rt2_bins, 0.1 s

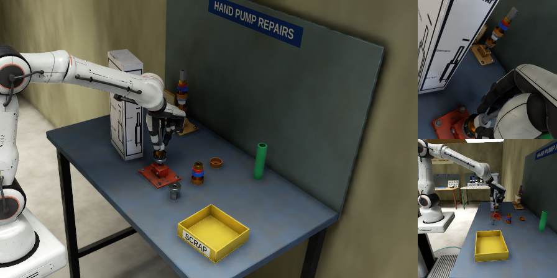R 623 7 140, 0 0 -100, 90 43 0, 21, tips 20 44 177, 34 85 178, 9 87 177, -14 57 87, -30 57 78. Camera -286 -1073 981, 63 59 -50, 71 -70 7

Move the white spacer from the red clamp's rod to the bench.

0 129 128 138 128 128 132 244 128 128 128 128 128 128 128 128 128 128 128 127 127 128 127
